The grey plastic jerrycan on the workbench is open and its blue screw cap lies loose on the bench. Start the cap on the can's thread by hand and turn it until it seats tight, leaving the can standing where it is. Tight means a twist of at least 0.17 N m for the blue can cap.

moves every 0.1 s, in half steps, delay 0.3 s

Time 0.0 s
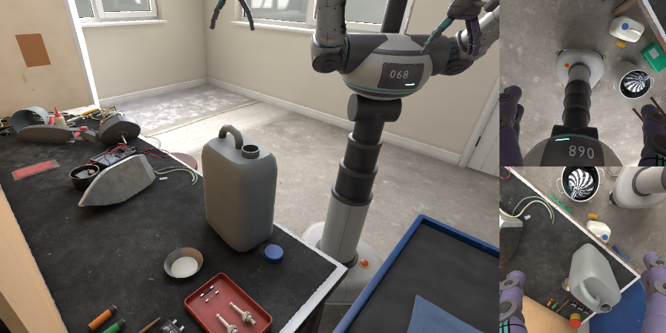C532 R489517444500600500600500502083t500450596i508549597m492549597e541489434 L602523404500600500400500498083t500550596i508451597m492451597e651494426

hold
R507506485499508502500t500504500i500496500m500496500
R520516460497522503500t500507500i500493500m500493500
R533528433496538505500t500510500i500490500m500490500
R543536415494550506500t500508500i500497500m500497500
R548542402493556508500t500509501i500494501m500494501
R550544397493558508500t500497500i500500499m500500499
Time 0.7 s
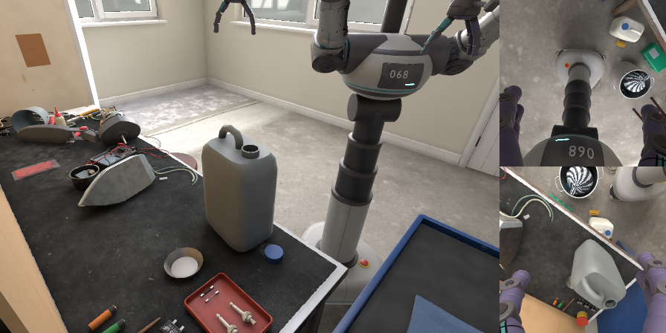C532 R491520439498600499600502491077t500455596i508544597m492544597e544490431 L602523404500600500400500498083t500550596i508451597m492451597e651494426

R552544395493560508500t500498499i500497499m500497499
R552544395491560508500t500500499i500498499m500498499
R552546395491560508500t500504500i500497500m500497500
R552546395491562508500t500517500i500487500m500487500
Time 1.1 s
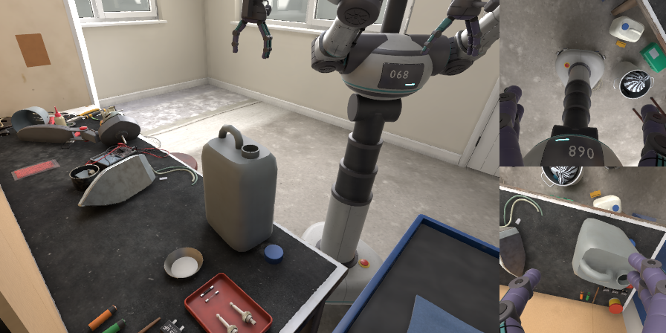C532 R502529417491600497587506451067t500461597i508539597m492539597e557501419 L602523404500600500400500498083t500550596i508451597m492451597e651494426

R551548395493562508500t500501500i500499500m500499500
R548552396493562508500i500502500m500502500
R545560399491562508500
R541570404491560508500
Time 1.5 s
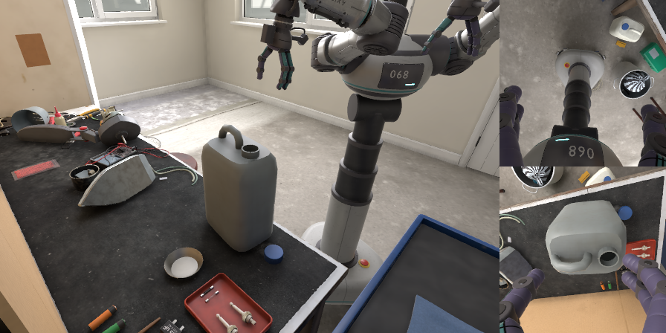C532 R513539394483599497556507418052t500469597i508532597m492532597e568515413 L602523404500600500400500498083t500550596i508451597m492451597e651494426

R530584417491556508500
R518598434494552506500
R505608455494544504500
R492612474494534504500
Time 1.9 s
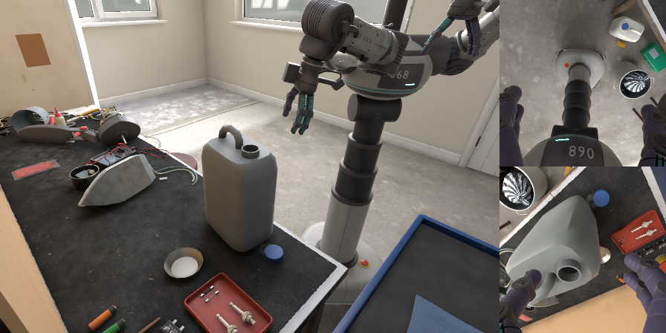C532 R522553373477597501516505401062t500463596i508536597m492536597e570526410 L602523404500600500400500498083t500550596i508451597m492451597e651494426

R487602487494524504500
R487584494497518503500
R491554497497512501500
R496522499
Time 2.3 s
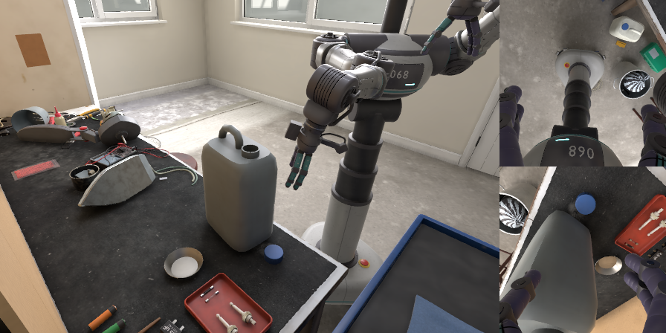C532 R522576364474596505486501401062t500463596i508536597m492536597e565537408 L602523404500600500400500498083t500550596i508451597m492451597e651494426

hold
hold
hold
hold
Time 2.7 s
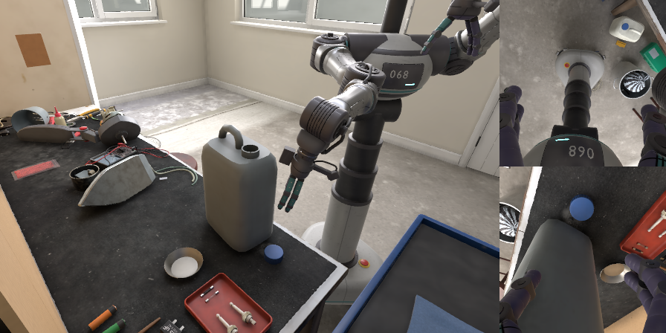C532 R520586364473596505479500402062t500463596i508536597m492536597e562543408 L602523404500600500400500498083t500550596i508451597m492451597e651494426

hold
R500498500
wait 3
R499508502e498514499 L499508502e500510500
R499524502e498528499 L499524502e500526500
R500540500e498540499 L500540500e502538501
R500550500e496546501 L502550501e503544499
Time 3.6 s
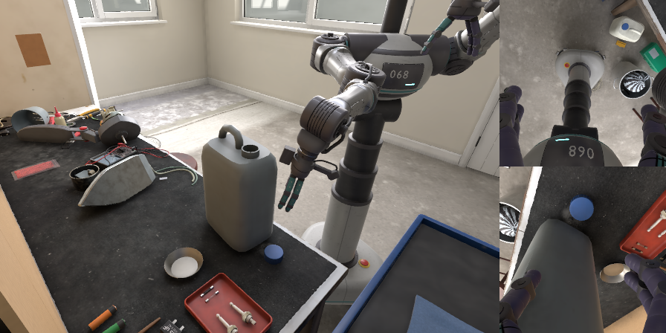C532 R520586364473596505479500402062t500463596i508536597m492536597e562543408 L602523404500600500400500498083t500550596i508451597m492451597e651494426

R500552500e497548501 L502552501e503544497
R500544500e498542499 L500544500e501542498
R500536500e498538499 L500538500e499540502
R500538500e500540500 L499538502e499542502
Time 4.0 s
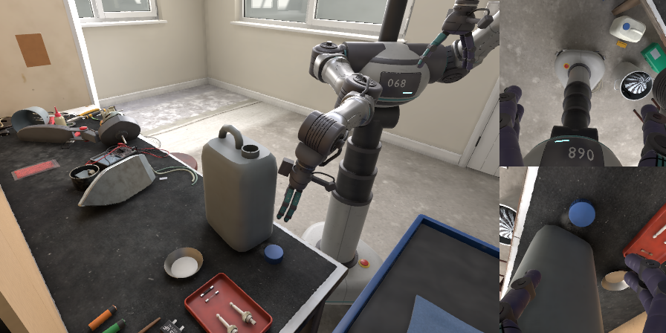C532 R520594364473596505479500402062t500463596i508536597m492536597e562551408 L602531404500600500400500498083t500550596i508451597m492451597e651501426

R502542501e500544500 L499542502e500542500
R502540501e500542500 L500540500e500540500
R499530502e500534500 L500528500e497538503
Re501520498 L499512502e495524503
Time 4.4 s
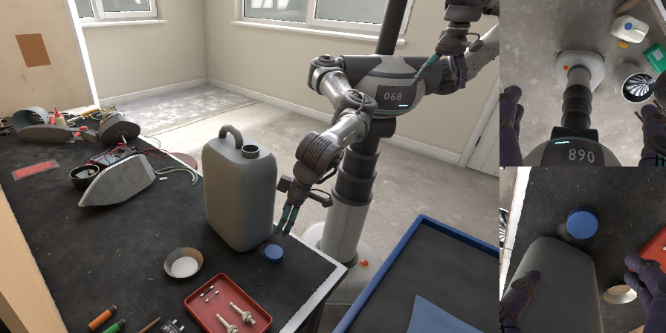C532 R520602364473596505479500402062t500463596i508536597m492536597e562560408 L602539404500600500400500498083t500550596i508451597m492451597e651510426

hold
L500500500
hold
R500502500
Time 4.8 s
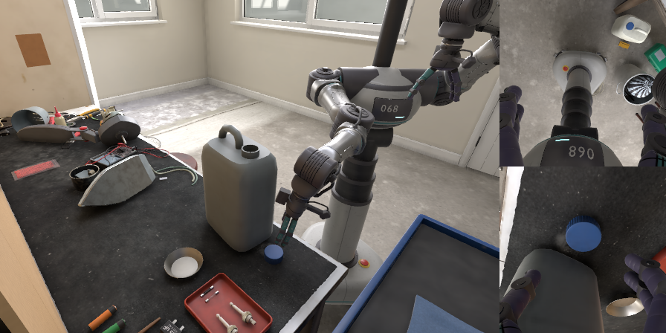C532 R520609364473596505479500402062t500463596i508536597m492536597e562568408 L602546404500600500400500498083t500550596i508451597m492451597e651518426

R500504500t500503500i500499500m500499500
R497520501t500504500i500498500m500498500
R496540501t500509500i500494500m500494500
R494554500t500501500i500498500m500498500
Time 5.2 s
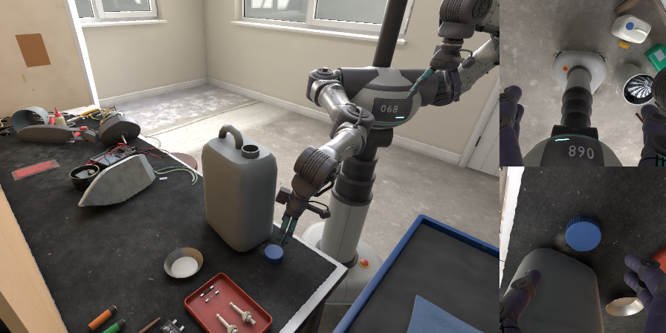C532 R520609364473596505479500402062t500463596i508536597m492536597e562567408 L602546404500600500400500498083t500550596i508451597m492451597e651518426

R492558499t500503500i500497500m500497500
R489550501t500497500i500501500m500501500
R490540503
R492532504
